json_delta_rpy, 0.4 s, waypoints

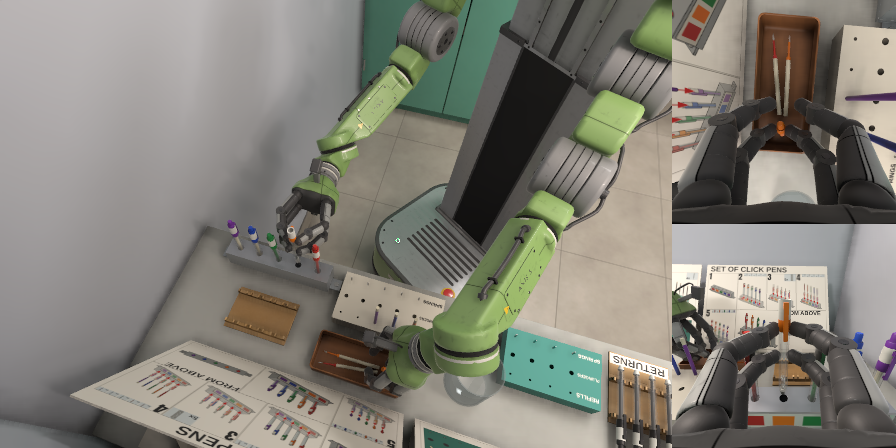R 590 -3 136, 82 57 7, 57 -82 4, 7, tips 18 -11 146, 18 12 146, -18 10 146, -18 -12 146. L 583 248 41, 23 -29 -93, -79 -62 0, 19, tips 18 18 146, 18 -17 147, -18 -15 150, -18 8 149. Base. Camera 745 354 833, -29 -42 -86, -80 59 -2

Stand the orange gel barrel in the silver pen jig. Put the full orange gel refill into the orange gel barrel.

{"right": {"position": {"x": 0.1, "y": 0.4, "z": -2.9}, "grip": 0.00, "thumb": {"thumb_x": 1.0, "thumb_y": 16.0, "thumb_z": -8.0}, "index": {"index_x": -1.0, "index_y": -22.0, "index_z": -10.0}, "middle": {"middle_x": -1.0, "middle_y": -20.0, "middle_z": -11.0}, "ring": {"ring_x": -1.0, "ring_y": 20.1, "ring_z": -9.1}}, "left": {"position": {"x": -2.0, "y": 2.6, "z": 21.2}, "thumb": {"thumb_x": 0.0, "thumb_y": 0.7, "thumb_z": 0.4}, "index": {"index_x": 0.0, "index_y": 0.1, "index_z": 0.0}, "middle": {"middle_x": 0.0, "middle_y": 9.8, "middle_z": -3.2}, "ring": {"ring_x": 0.0, "ring_y": -8.3, "ring_z": -3.1}}}
